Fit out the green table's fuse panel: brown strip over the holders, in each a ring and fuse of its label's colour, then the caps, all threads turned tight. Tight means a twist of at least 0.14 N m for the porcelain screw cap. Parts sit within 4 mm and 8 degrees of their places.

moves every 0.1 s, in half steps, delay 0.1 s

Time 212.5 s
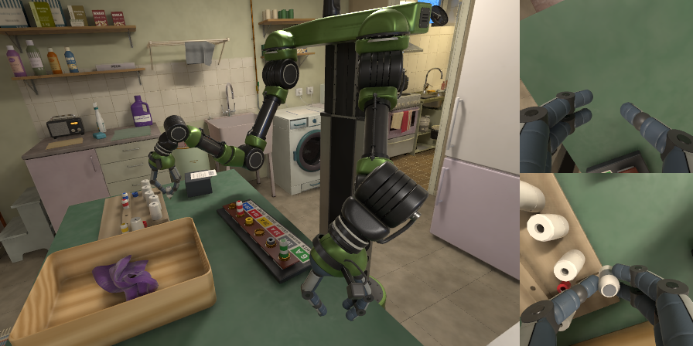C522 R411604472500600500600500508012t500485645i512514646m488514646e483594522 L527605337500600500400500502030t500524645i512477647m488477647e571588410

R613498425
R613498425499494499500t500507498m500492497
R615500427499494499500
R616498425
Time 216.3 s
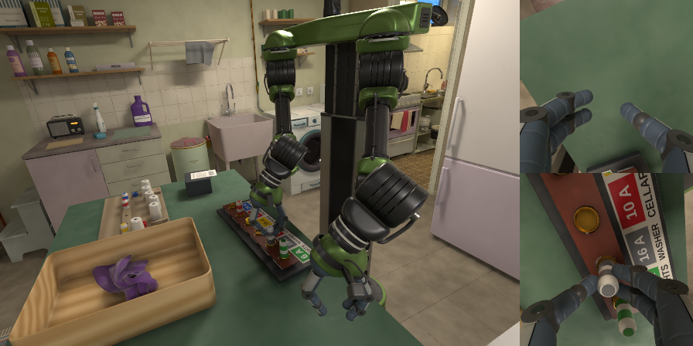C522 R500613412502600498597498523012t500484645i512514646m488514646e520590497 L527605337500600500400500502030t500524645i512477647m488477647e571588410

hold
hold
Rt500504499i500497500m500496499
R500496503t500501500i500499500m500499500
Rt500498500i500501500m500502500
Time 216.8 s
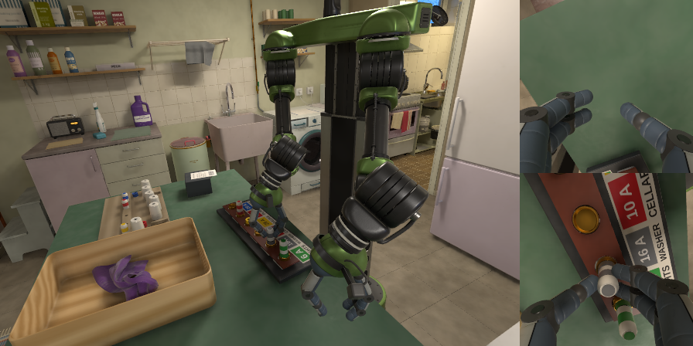C522 R500614412502600498597498523013t500484645i512514646m488514646e520590497 L528605337500600500400500502030t500524645i512477647m488477647e571588410

R500492503t500497500i500503500m500503500
R500478503t500496500i500504500m500504500
R499460504t500496500i500505500m500505500
R485434513i500504500
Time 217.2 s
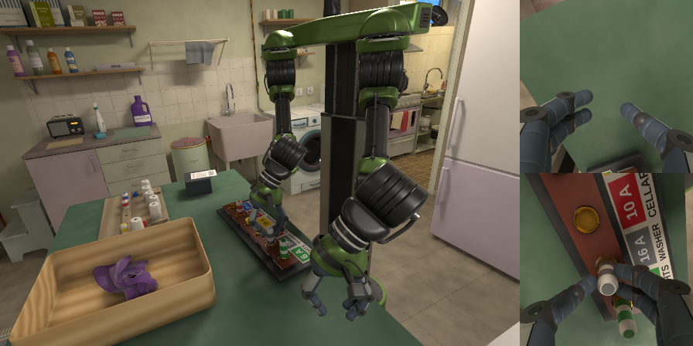C522 R500613412502600498597498523018t500481646i512517646m488517646e520590497 L527605337500600500400500502030t500524645i512477647m488477647e571588410

R468418525500502500500m500503500
R438426549500510500500
R413446567500520500500
R394474582503526500500
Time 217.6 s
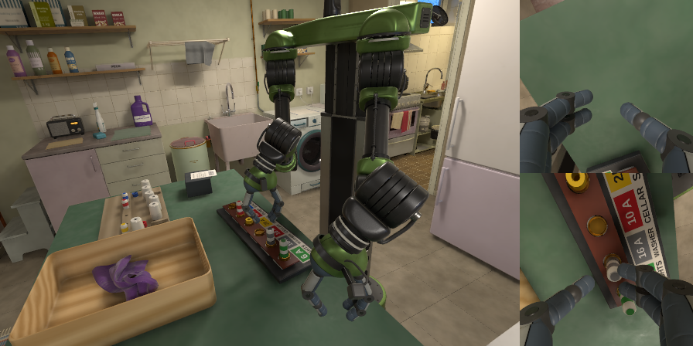C522 R495601415502600498598498522025t500478646i512521647m488521647e518588495 L528605337500600500400500502030t500524645i512477647m488477647e571588410

R387492586503528500500
R386502587503526500500
R386504587501524501500
R386506587501524501500
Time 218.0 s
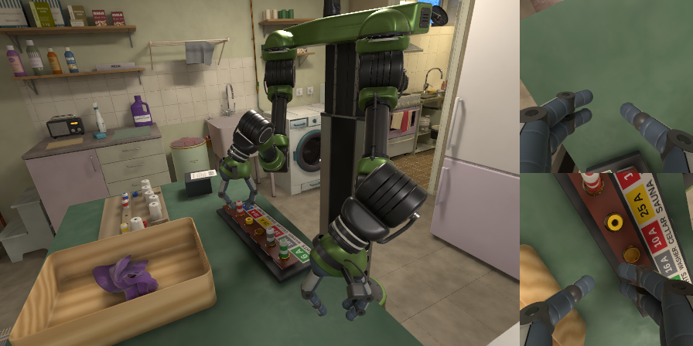C522 R477598428502600498600498507025t500478646i512521647m488521647e510591500 L527605337500600500400500502030t500524645i512477647m488477647e571588410

R386508587501524501500
R386508587501524501500
R386508587501524501500
R386508587501524501500
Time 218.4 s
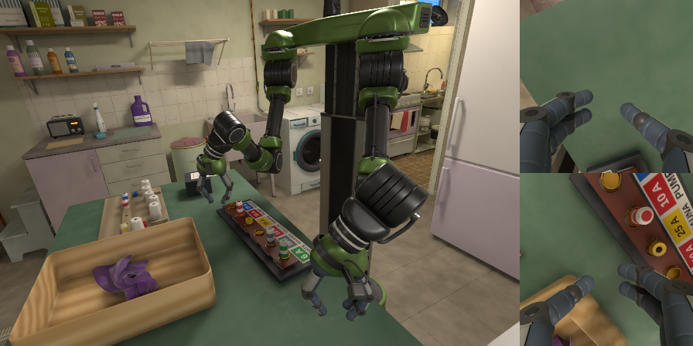C522 R457600443502600499600498492025t500478646i512521647m488521647e502594506 L528605337500600500400500502030t500524645i512477647m488477647e571588410

R384508589501524501500
R384506589500526500500
R386506587500526500500
R386506587501524501500
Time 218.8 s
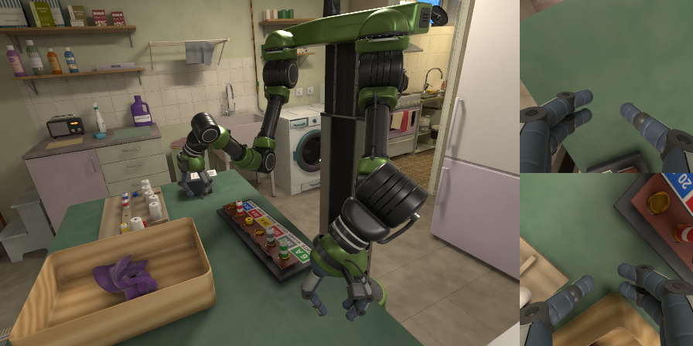C522 R437601457502600499598498478025t500478646i512521647m488521647e494595512 L527605337500600500400500502030t500524645i512477647m488477647e571588410

R386508587501524501500
R386508587501524501500
R386508587500524503500
R386506587500524503500
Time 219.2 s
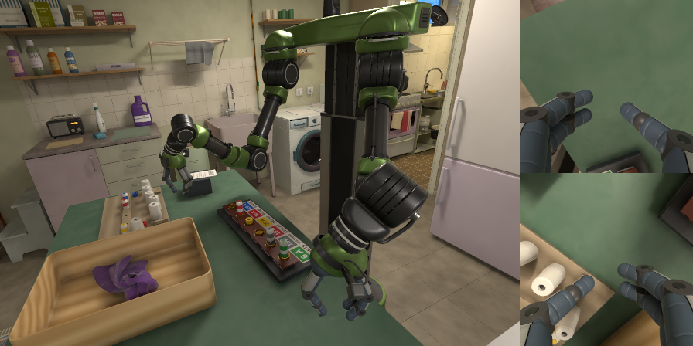C522 R418603471502600499593498464025t500478646i512521647m488521647e485593517 L527605337500600500400500502030t500524645i512477647m488477647e571588410

R386506587501524501500
R386506587501524501500
R386508587501524501500
R386508587500524503500
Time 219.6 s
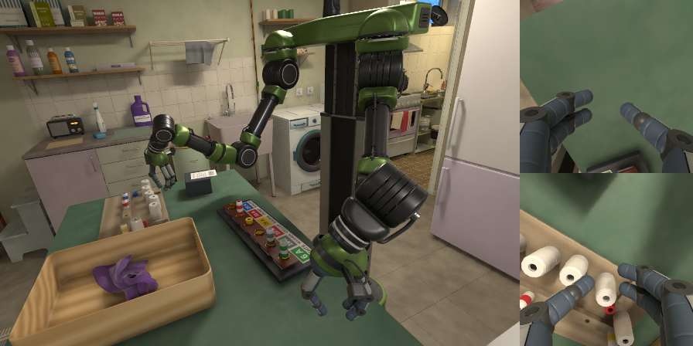C522 R398604486502600500587498452025t500478646i512521647m488521647e475589521 L527605337500600500400500502030t500524645i512477647m488477647e571588410

R386506587501526501500
R386506587501526501500
R386506587501524501500
R386508587500524503500
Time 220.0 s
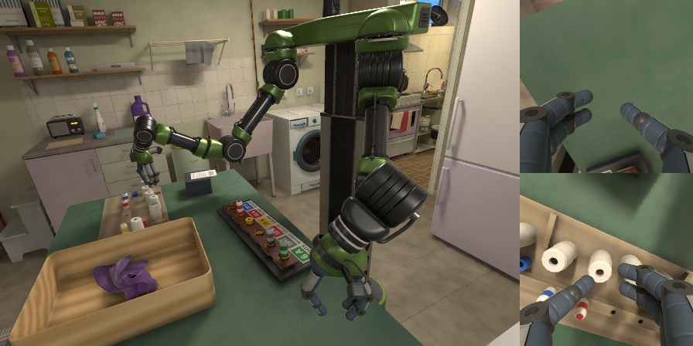C522 R378606500502600500579499439025t500478646i512521647m488521647e464582525 L527605337500600500400500502030t500524645i512477647m488477647e571588410

R387508586500524503500
R395512580500524503500
R408516573501522501500
R433522555501516501500
